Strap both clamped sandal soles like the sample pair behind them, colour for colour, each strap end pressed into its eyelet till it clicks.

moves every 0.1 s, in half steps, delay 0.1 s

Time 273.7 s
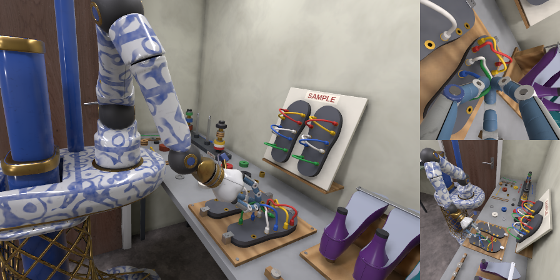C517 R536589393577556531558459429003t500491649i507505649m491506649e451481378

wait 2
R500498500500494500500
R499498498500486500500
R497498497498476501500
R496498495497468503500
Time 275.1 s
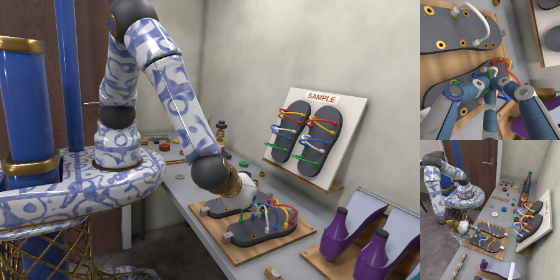C517 R533588392547560565588460473003t500491649i507505649m491506649e460487376

R496500501497462503500
R494500502496462501500
R494500502496462501500
R494500502496462501500
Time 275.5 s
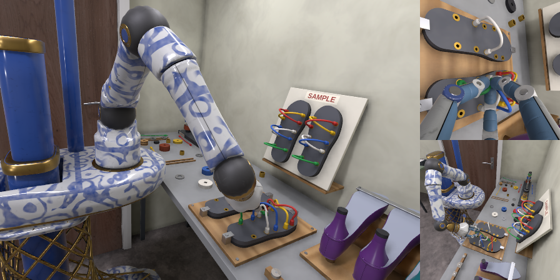C517 R532588393527562573592461499003t500491649i507505649m491506649e466491376

R495502504496462501500
R495502507496462501500
R494502508496462501500
R495502509497462500500
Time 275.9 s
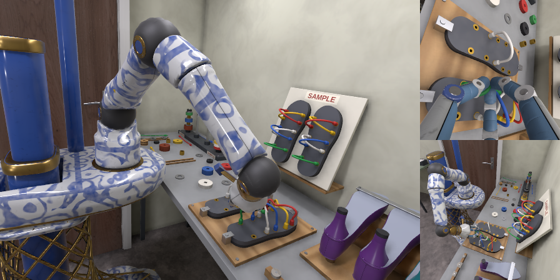C517 R530588393506565576589462525003t500491649i507505649m490506649e472495377

R495502509497462500500
R493502511497462500500
R493502514496462501500
R493504514496462498500
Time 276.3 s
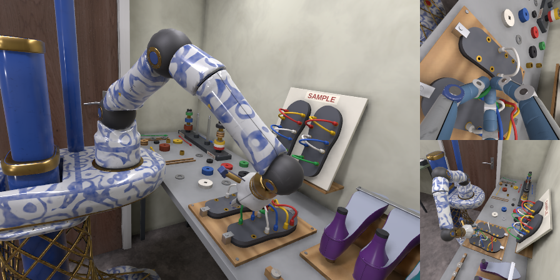C517 R528589395486566573578462549003t500491649i507504648m490506649e478499379

R494504515496462498500
R494504515496466498500
R492506525497474500500
R486510537496486498500
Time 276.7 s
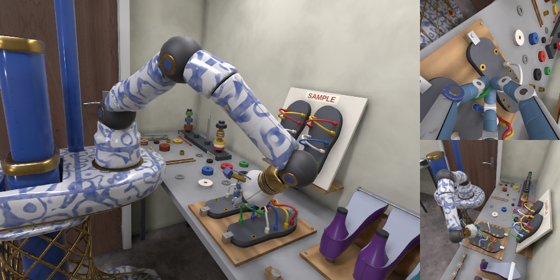C517 R526590398468569565562463569003t500491649i507504648m490506649e484501382

R485510535496496498500
R491504520
hold
hold
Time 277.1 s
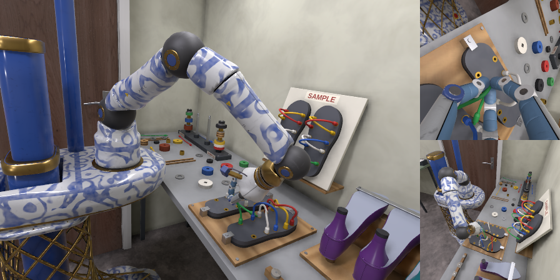C517 R523592404465570562558464574003t500491649i507504648m490506649e484498385

hold
hold
Rt500512494i488493493m515491492
R502500499t500510495i490494494m513492494
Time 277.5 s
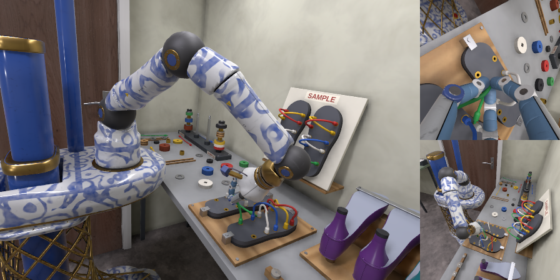C517 R524592404465570562558464573003t500491649i507504648m490506649e484498385

Rt500509496i491495495m511493495
Ri492496496m510494495
R498500501t500508496i493497496m509495495
R495500507i494497497m509495496
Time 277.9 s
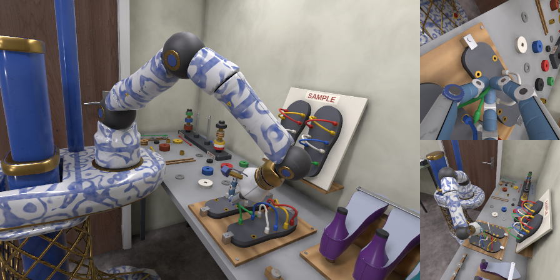C517 R524592403465570562558464573003t500490649i507503648m490505649e484499385

R493498511t500508497
R495498512m508495496
R493498511t500507497i495498498
R493500511m508496496
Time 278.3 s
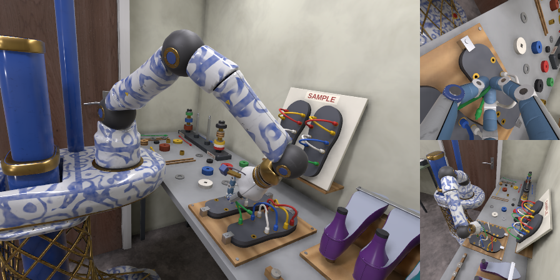C517 R523592405465570562558464573003t500490649i507504648m490506649e484498385

R492500512
R493500514
R493498514
R491498515m507496497
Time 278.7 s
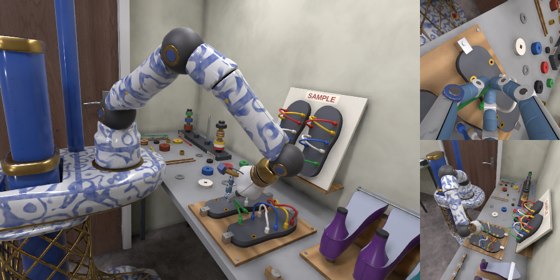C517 R522592407465571562558465573003t500490649i507503648m490505649e483496386

R502498499
hold
hold
hold
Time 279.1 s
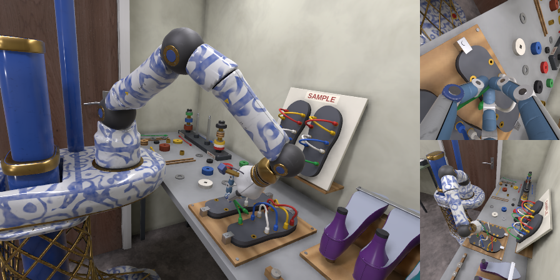C517 R522592407465570562558464573004t500489649i507503648m490504649e483496386

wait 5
R497498505
R495498509
R492498512
R491498515
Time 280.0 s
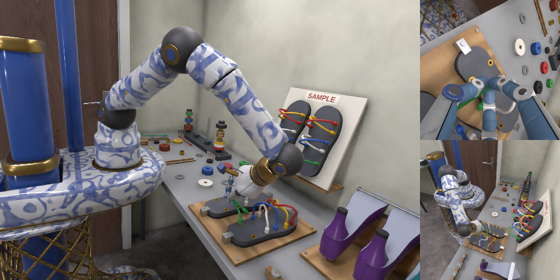C517 R521592407465571562558465573004t500489650i506503648m489504649e483496386

R491498515
R502498499
hold
hold
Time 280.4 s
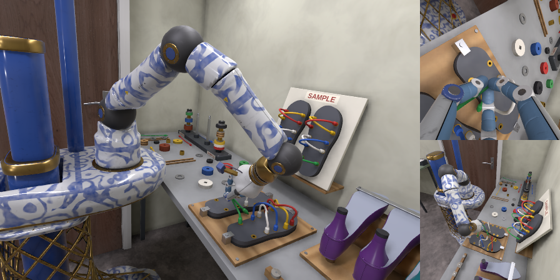C517 R521592407465570562558464573003t500489650i505502647m488503649e483495386

hold
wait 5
R495498507
R493498511
R493498514
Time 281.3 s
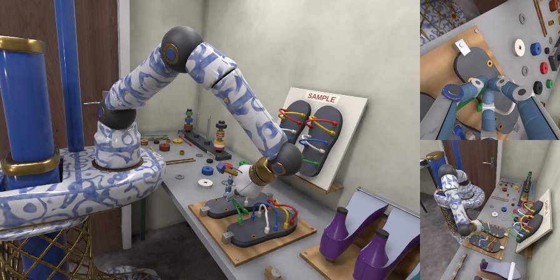C517 R521592408465571562558465573003t500489650i505502647m488503649e483496386

R493498516
R498498501500500500500
R500498497
hold
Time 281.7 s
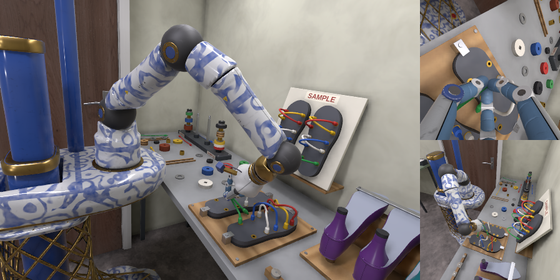C517 R521592408465571561558465573003t500489649i504502647m487502649e482495387

hold
hold
hold
R497510500507502502500
R496520495512504505500
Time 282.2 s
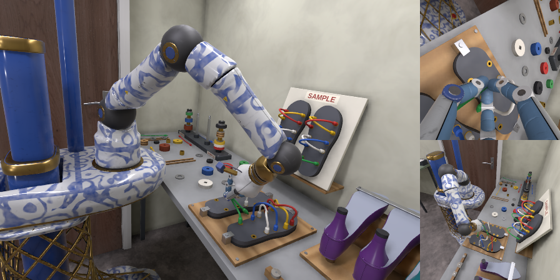C517 R521592408465571562558464573003t500489649i503502647m487502649e483495387

R496524493519506510500
R495522494523508512500
R496520495523510512500
R495518497522508511500
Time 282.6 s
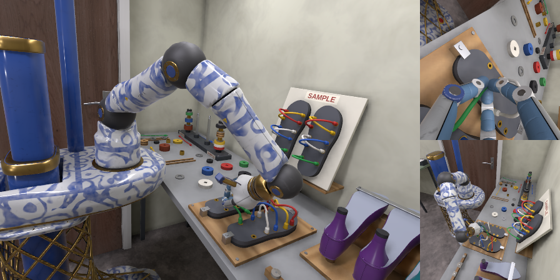C517 R520596407464559572564459565002t500490649i503502647m487502649e485504381

R496516498518506509500
R496514498514504507500
R497508500508504504500
R498504501
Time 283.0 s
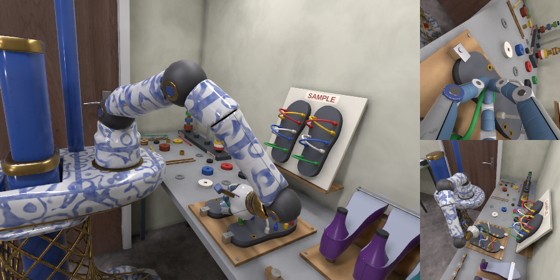C517 R519599407464548580569456557002t500490649i503502647m487502649e486513377

hold
hold
hold
hold
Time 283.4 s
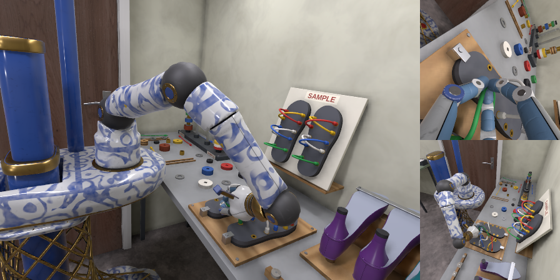C517 R519599407464547581570456556002t500490649i503502647m487502649e486514376

R495498504
R494498508
R492496509
R492496512
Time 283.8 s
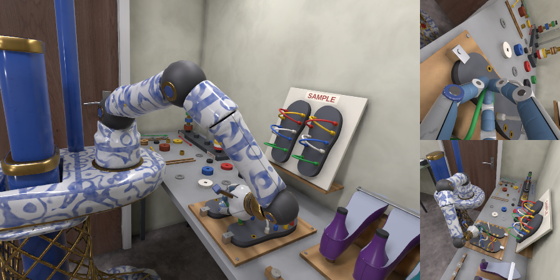C517 R519599408465547581570456556002t500490649i503503647m487502649e486513376

R490496513
R498500501500500500500
hold
hold
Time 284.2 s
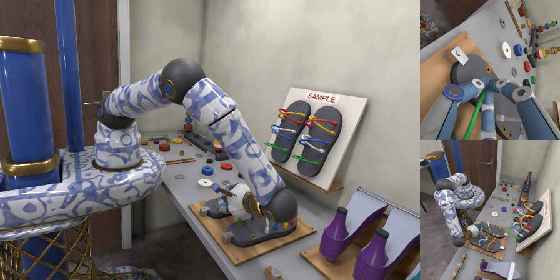C517 R518599408465547581570456556002t500490649i503503647m487503649e485512376

hold
hold
hold
R498500504501500502500
R500500500t500506497i500499499
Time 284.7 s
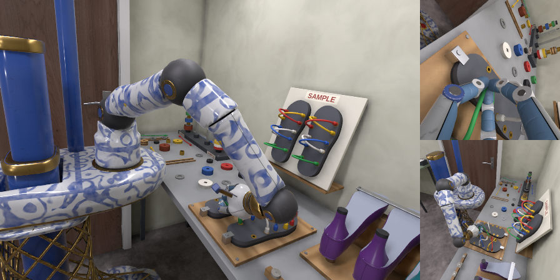C517 R518599408465547581570456556002t500490649i503503647m487503649e485512376

R502502499t500503497i503501499m507501497
Rt500500497i505502500m504502497
R500500500t500500498i505502501m503503498
Rt500500498i504502501m504503498
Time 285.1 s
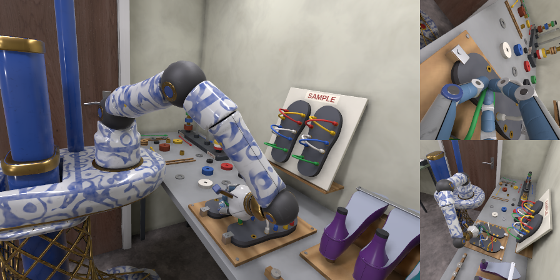C517 R519599408465547581570456556004t500489648i505504646m487503648e486513376

Rm505502498
Rm505501498
hold
Rm504500499
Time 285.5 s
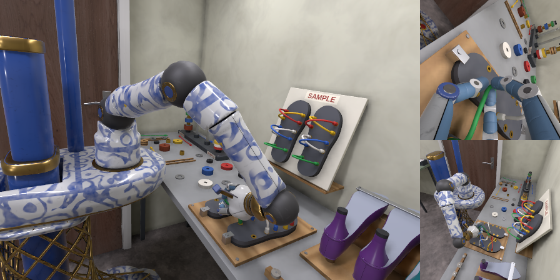C517 R519599407464547581570456556006t500489646i509505647m490506647e486513376

Rm503499499
R498500501
R495498507t500501500
R492498509
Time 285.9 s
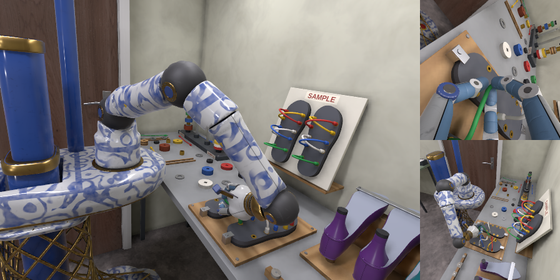C517 R519599407465547581570456556006t500489646i509505647m491506646e486513376

R492496512m502498499
R492496512
R490496513
R500500500
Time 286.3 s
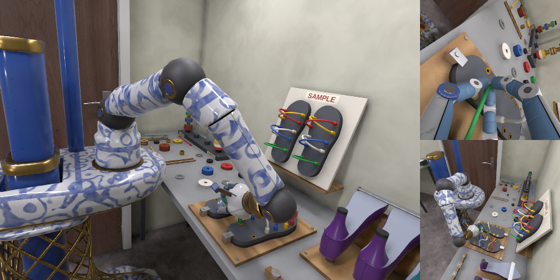C517 R518598409465547581570456556006t500489647i509505647m490504646e485512376

Rm504501501
Rm504502501
Rt500503499
hold
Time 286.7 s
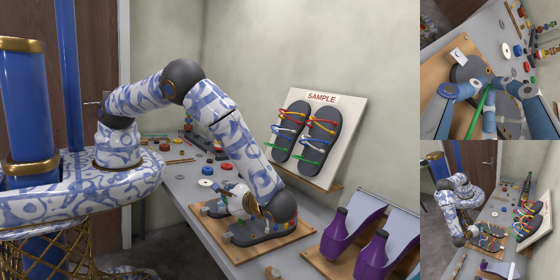C517 R518598408465547581570456556006t500488647i509505647m490504646e485512376

Rm503502500
R496500501500498500500t500503499
R492500494497494500500
R487500485495490497500
R485498481491486495500m503501500
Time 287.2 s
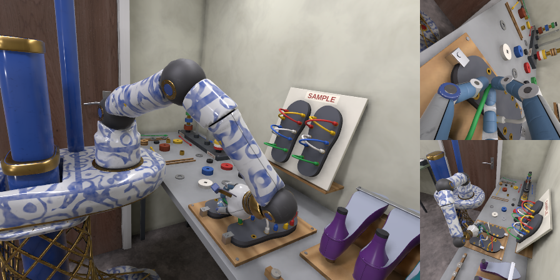C517 R517599407463547580569456558005t500489647i509505647m491505647e485512376

R484496480488484495500
R485496484489484496500
R487496487492488496500t500502499
R491498492
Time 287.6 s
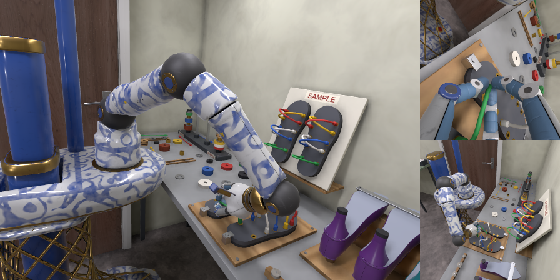C517 R514598403457554572561458567005t500490647i509506647m491507647e485509378

Rt500502498m502499499
Rm502498499
hold
Rt500497499i503501499m499500499
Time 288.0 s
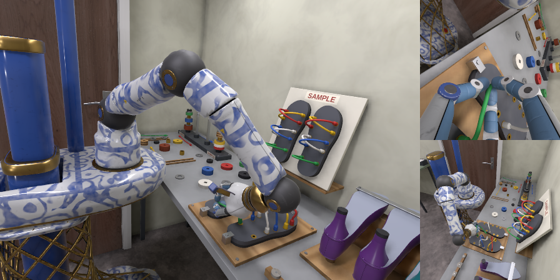C517 R513598402456556570559459569005t500490646i509506647m491507647e485508378

Rt500491499i507504499m493503499
R500500497t500490500i507504500m492503500
R503500495t500494501m492503500
R505500491m495502500
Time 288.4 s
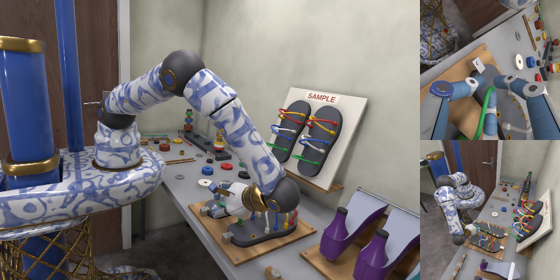C517 R513598402456556570559459569017t500483645i514508646m486508646e485508378

R509498485t500500501m499501500
R512496483
R510492484
R507488489m501499500
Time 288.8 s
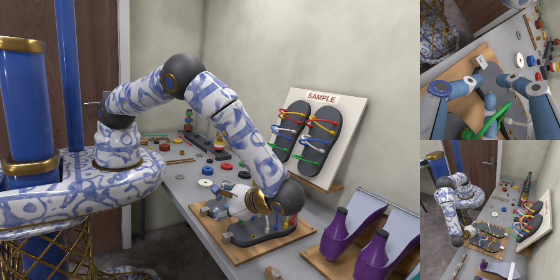C517 R515598399456556570559459570023t500481646i516509646m483511646e485510378

hold
R502496499m501498500
hold
hold
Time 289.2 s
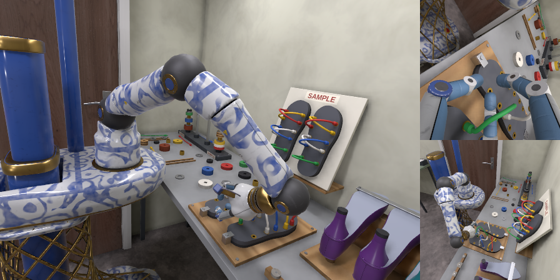C517 R516596398456556570559459570023t500481647i516509646m483510646e485510378

Rm501499500
hold
hold
R508498491t500494500i505503500m496503500
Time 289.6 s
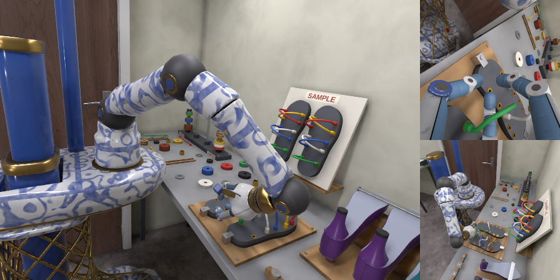C517 R516596398456556570559459570022t500481647i516509646m483509647e485510378

R516496482t500491500i508505500m492505500
R523494474i507504500m491505500
R526492471m492504500
R527488467t500499500m494502500
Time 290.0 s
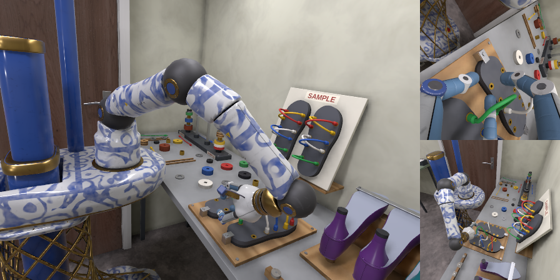C517 R519595395456556570559459570037t500473647i522513646m477514647e487513377

R525484467
R518478472
R512476477m500498499
R507476484
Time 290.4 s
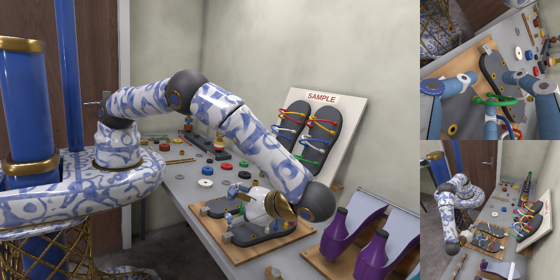C517 R524592388456556570559459570043t500472647i524514647m472517647e488517377

R502480490m503498500
R499486496m503499500
hold
hold
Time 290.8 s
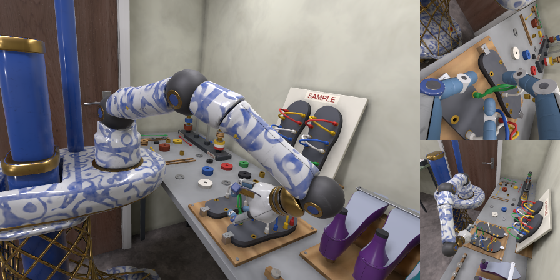C517 R524588386456556570559459570041t500472647i524514647m474514647e488517377

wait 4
R500502500
hold
R500500500
hold
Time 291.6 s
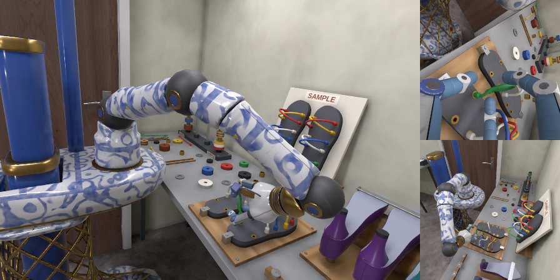C517 R524588386456556570559459570040t500472647i524514647m475514646e488517377

R501496502t500503500i498499500m502499500
R505480509493502501500t500505500i496497500m504498500
R508462519486508501500t500505500m504498500
R507458528473516504500t500505500i496497500m504498500
R507466531464522506500t500504500i496498500m504498500
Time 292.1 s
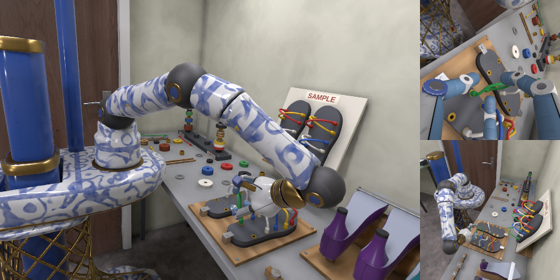C517 R525585388457559569561463570033t500476647i521512647m478513646e487512379

R508474532458526506500t500501500i499500500m501500500
R508482532458528503500t500506498i492496497m507496497
R507486531460530502500t500501500i499500500m502499500
R506490529460532502500t500504498i495497498m504497498
